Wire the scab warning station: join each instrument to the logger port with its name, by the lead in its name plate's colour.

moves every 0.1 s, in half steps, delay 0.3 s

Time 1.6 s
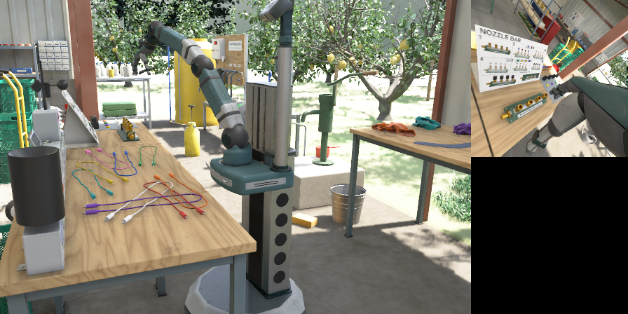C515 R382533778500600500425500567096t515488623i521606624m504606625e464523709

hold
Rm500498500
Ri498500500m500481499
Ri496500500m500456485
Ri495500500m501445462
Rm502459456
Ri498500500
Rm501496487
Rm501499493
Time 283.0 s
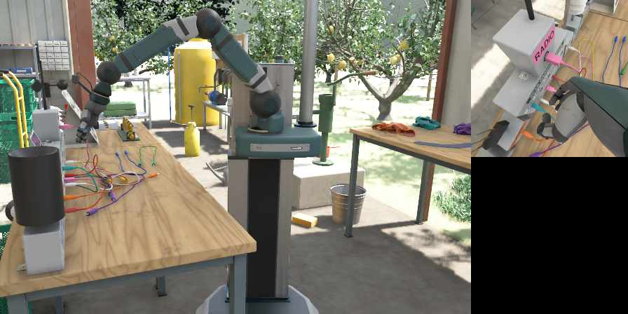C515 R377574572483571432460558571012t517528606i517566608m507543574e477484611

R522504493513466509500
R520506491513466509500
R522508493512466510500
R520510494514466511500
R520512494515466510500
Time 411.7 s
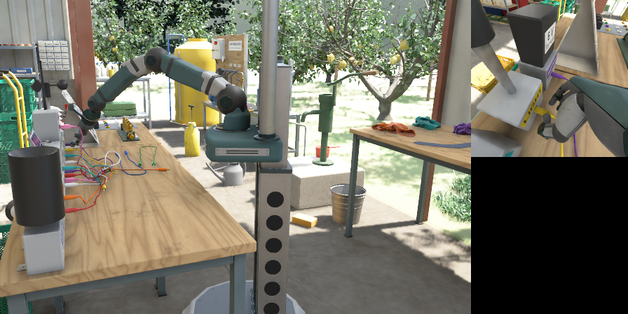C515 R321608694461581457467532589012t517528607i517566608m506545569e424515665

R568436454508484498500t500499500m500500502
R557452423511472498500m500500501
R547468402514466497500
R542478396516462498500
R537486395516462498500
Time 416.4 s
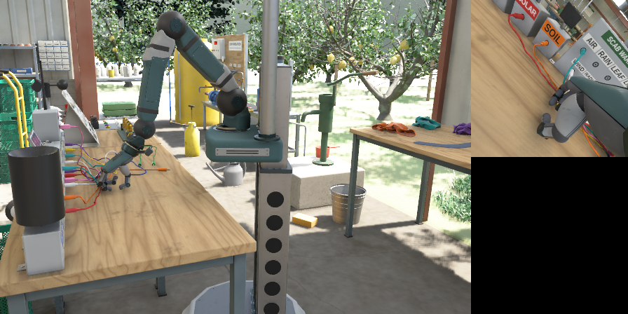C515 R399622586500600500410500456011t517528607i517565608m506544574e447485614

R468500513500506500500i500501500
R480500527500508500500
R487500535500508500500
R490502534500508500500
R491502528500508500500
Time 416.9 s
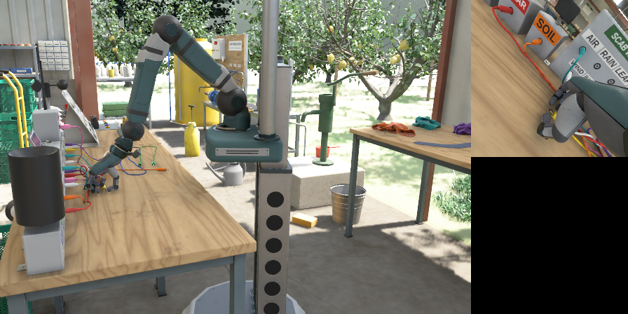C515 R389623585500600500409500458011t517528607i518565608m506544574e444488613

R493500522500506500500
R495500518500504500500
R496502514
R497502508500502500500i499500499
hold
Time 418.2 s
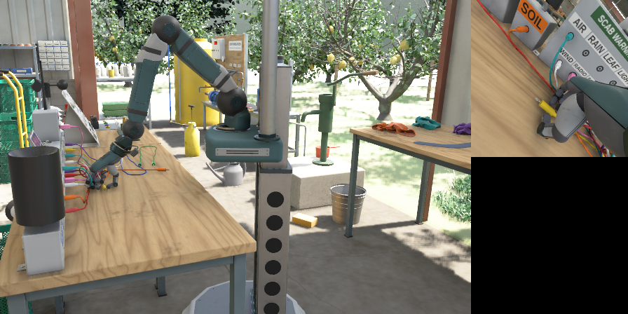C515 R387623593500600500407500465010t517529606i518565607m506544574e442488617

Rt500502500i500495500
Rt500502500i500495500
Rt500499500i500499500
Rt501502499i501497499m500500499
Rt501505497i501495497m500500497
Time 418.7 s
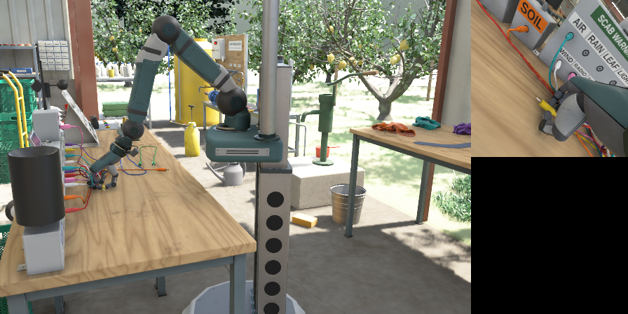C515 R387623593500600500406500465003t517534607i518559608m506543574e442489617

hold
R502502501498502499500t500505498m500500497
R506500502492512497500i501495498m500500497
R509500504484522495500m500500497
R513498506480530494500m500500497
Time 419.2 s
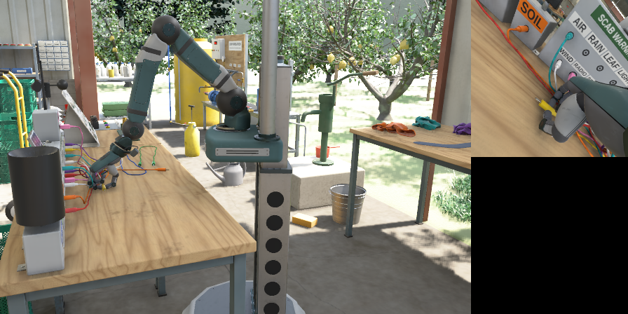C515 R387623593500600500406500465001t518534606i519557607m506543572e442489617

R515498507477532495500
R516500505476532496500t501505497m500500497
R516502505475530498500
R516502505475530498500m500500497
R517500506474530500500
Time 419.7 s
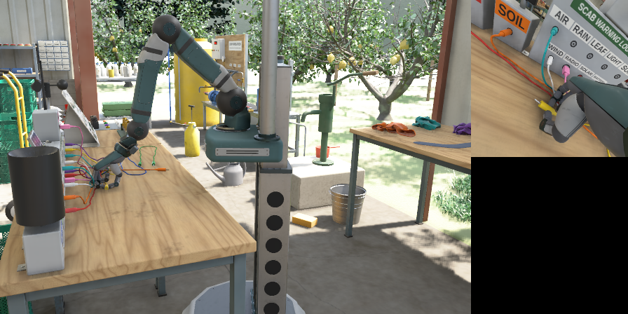C515 R390623593502599484401500486001t517534606i519557607m506544568e442488618

R518502505473528501500
R518502505473528504500t501505498m500501498
R518502505472526503500
R520502506471526505500
R515502503470524506500
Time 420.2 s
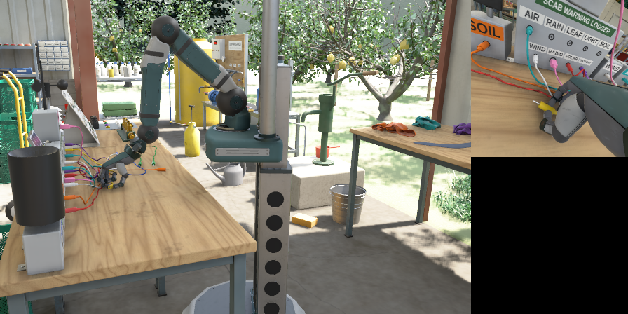C515 R394623593495593463401500512001t517534606i519557607m507544564e441489618

R507502500470522509500
R503504499469520511500
R503504499471518512500
R501502498481510507500
hold
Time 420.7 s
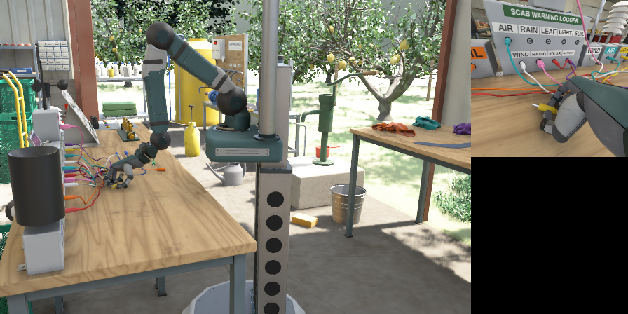C515 R397623593480580443406500533001t517534606i519557607m507545563e437494617

hold
hold
hold
hold
R500496500
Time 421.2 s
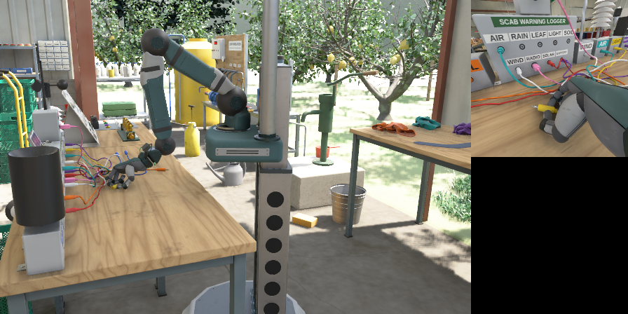C515 R397623593473572436408500539002t517534606i519557607m507545563e433499615

R496478499499500502500t502513494i502488494m500500502
R491456499t503522486i504480486
R485428497499502502500t505529479i506474479
R482410495497502501500t505529478i505474478m500500499
R477398495496502502500
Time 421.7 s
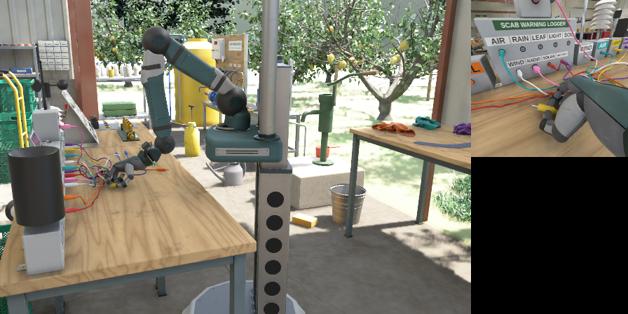C515 R396620592472572436408500539001t517535606i520557607m507545564e434498616

R473394497494504501500
R474390500494506501500
R479390503494506498500
R481394507493510493500
R477400514488516485500
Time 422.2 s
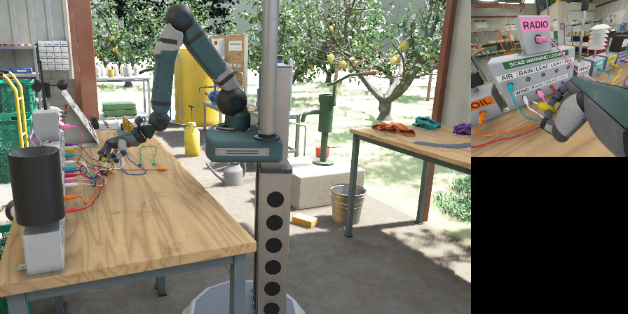C515 R390596592470569435409500542000t517536606i519557607m507545563e453479623

R475420520487520480500
R476442522488522475500
R476460522487524472500
R476472525487524472500
R478482526489524474500
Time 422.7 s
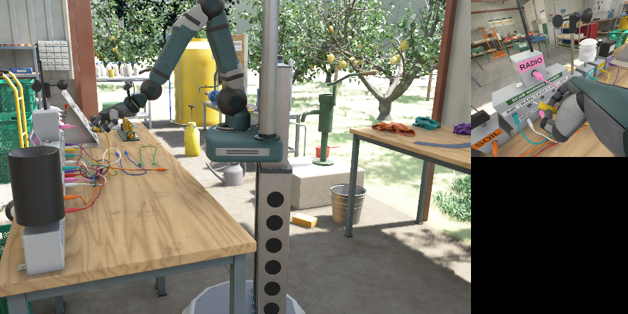C515 R385572594469567432416514552000t517536606i519557607m507544563e478467632

R478488526489526474500
R480490527489526474500
R480494527490526475500
R481498529490526475500
R481502529490528475500
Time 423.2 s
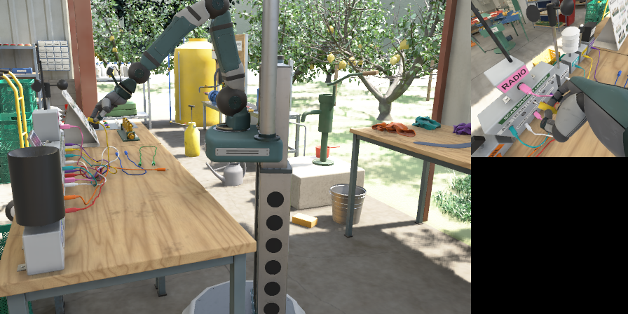C515 R379566600470566431435539566000t517536606i519557607m507544563e483466635

R479510529492528476500
R475524527492526476500
R471554522494524480500
R469582515495520482500
R470598506496514488500
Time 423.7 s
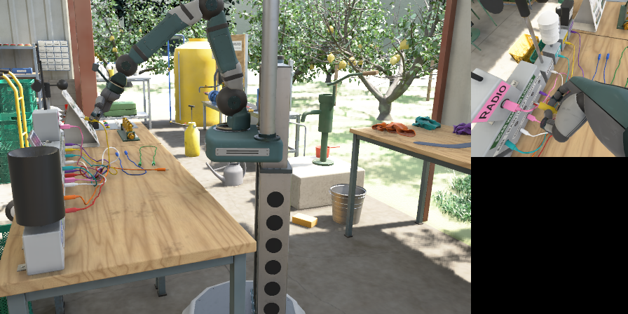C515 R374567607468567433462556574000t517536606i519557607m507544563e478467634

R472600503497510493500
R471588498499504497500
R468570494499502497500
R466550490
R470534490500500500500t505529478i506473478
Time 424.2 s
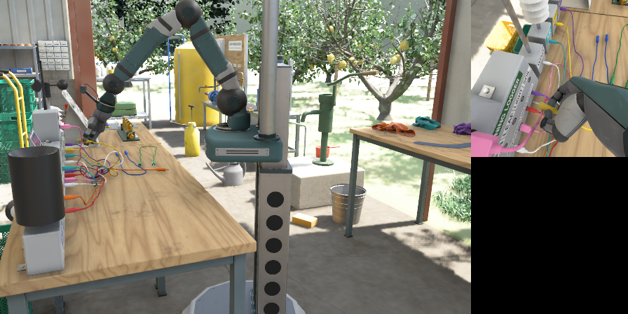C515 R367588609467569435480562576000t517536606i519557607m507544563e459474632

R483518494
hold
hold
hold
hold
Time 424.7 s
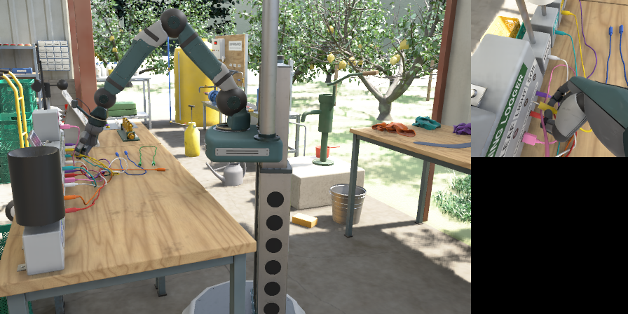C515 R360598606468569435481563576000t517537606i519557608m507544563e447482629

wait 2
R497502498502496501500
R492504495502492501500
R491504492503492499500
R493504493503492499500
R494504494
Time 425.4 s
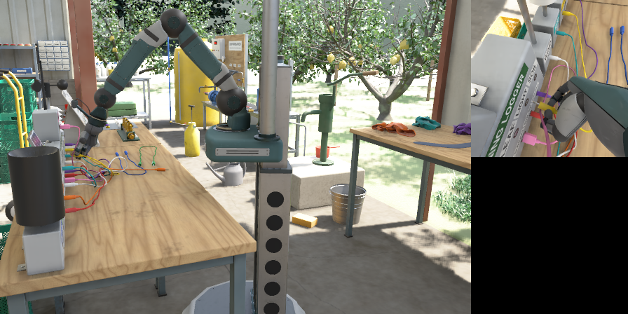C515 R360598606469569435479562576000t517537606i519557608m507544563e446482629

R492502495
R491500496
R492500497
R496498499
R494496501
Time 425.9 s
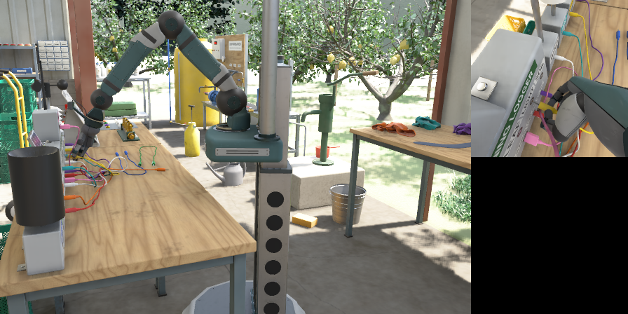C515 R358599605472570434476561576000t517537606i519557608m507544563e445484629

R494494501
R494494501
R493492503i507472477
R492492502
hold
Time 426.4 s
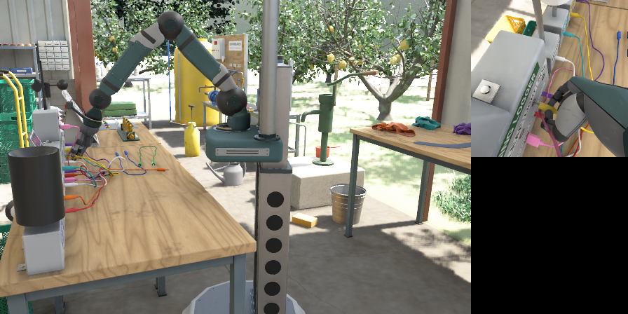C515 R357599605472570435476561576000t516537606i519557608m507544563e444484628

hold
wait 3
R496496499
R492494497
R488494497
R488496497
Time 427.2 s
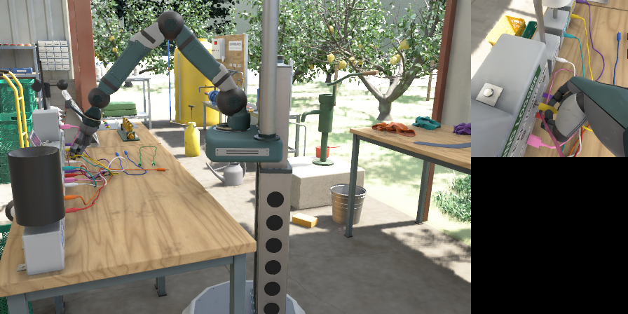C515 R356598605472570435476561576000t516537606i518557608m507544563e444484629

R488494497
R486496496
R484496495
R483496494
R483496494t508529477i508471475
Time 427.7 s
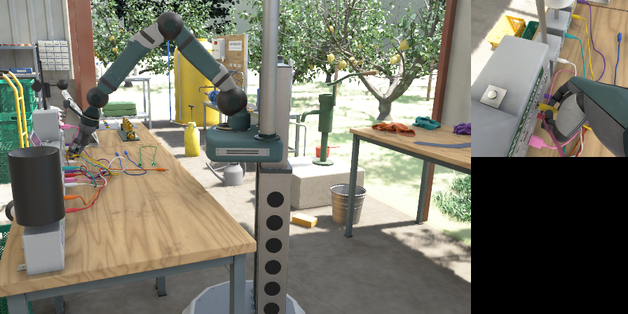C515 R355598605472570435477561576000t515537606i518557608m507544563e443485628

R484496495
hold
hold
R492498497t508528477m500501500
R498498499500500500500t506522485i505477483m500500502
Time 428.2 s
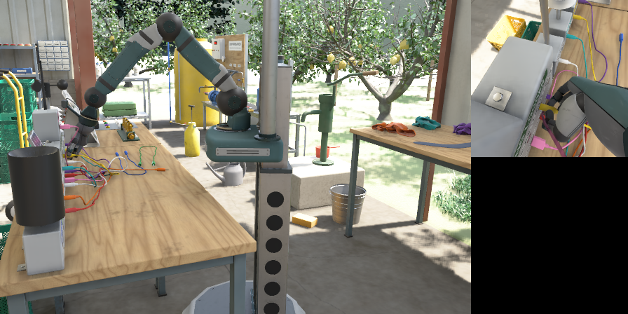C515 R353598604472570435477561576000t515537606i518558609m507544563e442486628

R500498500t504507495i502493494m500499507
Rt503494500i500506499m500500508
Rt502492500i499508499m500500506
R499494504t502491501i499508500m500500505
R508482517500502500500t501495501i499504500
R518466531500506500500t500499500i499500500
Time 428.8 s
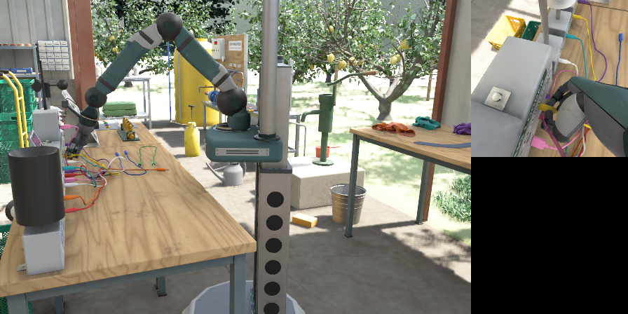C515 R354598604472570435477561576001t516536606i519559608m507544569e443485628

R539456542500508500500i500499500
R561452549500508500500
R581456548500506500500
R592460546500506500500t500498500i500501500
R593460548503504499500
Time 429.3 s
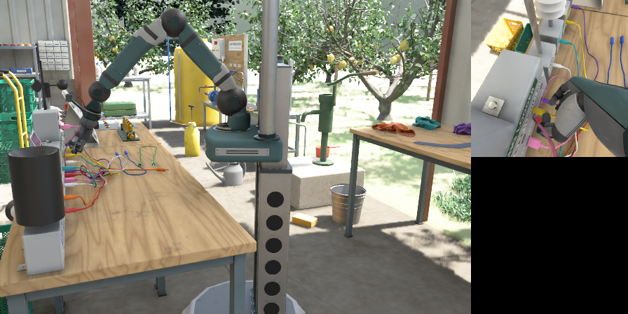C515 R357592609470570436479561576011t518529606i517565608m507544574e448481631

R586458556504502501500t500499500
R562460574508498503500
R535468592512494503500
R510480606517488504500
R495492611520484506500
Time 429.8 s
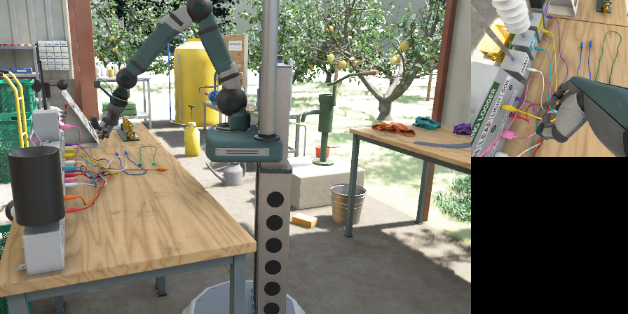C515 R379581622466571438482560578013t518527606i518566608m507544574e471469636

R496498612523484505500
R509498615521486504500
R524498613522488503500
R537500612522488503500
R547504607523490501500
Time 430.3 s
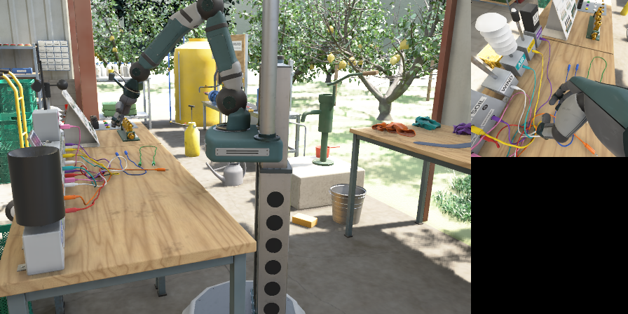C515 R382577647468578445471547583012t518528606i518566608m507544574e478467641

R554508604523490498500
R559512600523490498500
R563518598524490496500
R566522593524492496500
R570524586523492494500
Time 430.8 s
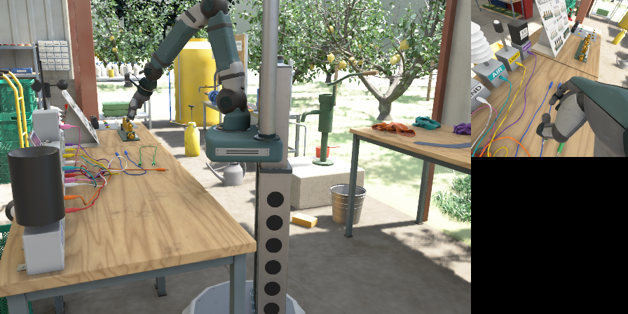C515 R392577673472586458462531588012t518528606i518566608m507544574e481467645

R570522576522492493500
R561518564519494493500
R539512539
R517504518
R506500506501500498500
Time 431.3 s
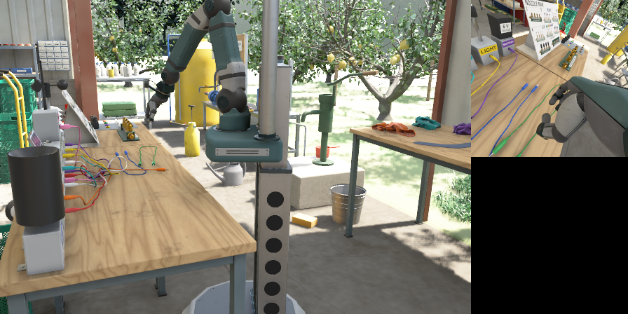C515 R408582695478594474456515589012t518528606i518566608m507544574e484466648

hold
hold
B500500503
B500500509
B500500517
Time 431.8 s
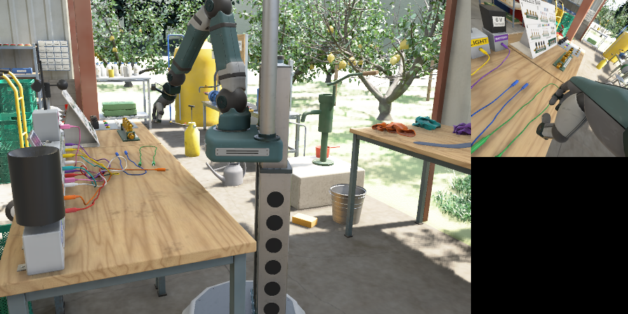C515 R413584700481596478455512589012t518528606i518566608m507544574e484467649

B500500525
R498500499 B500500531
B500500538
B500500544
B500500550
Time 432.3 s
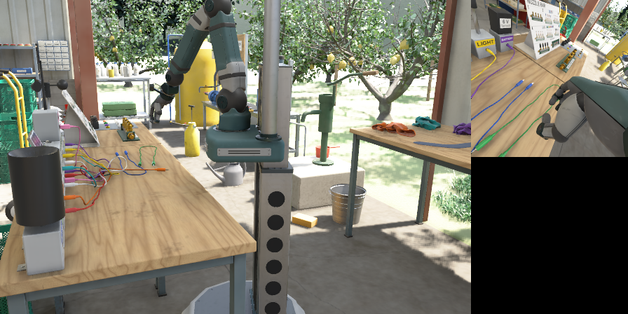C515 R410584696482596477452512587012t518528606i518566608m507544574e484467648

B500500556
R499500497 B500500561
B500500566
B500500570
B500500576
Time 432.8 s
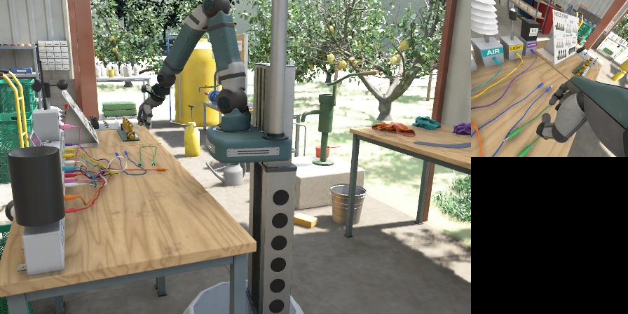C515 R402584679486596474439512578012t518528606i518566608m507544574e483467643

B500500580
B499500583
B499500584
B500500587
B500500589
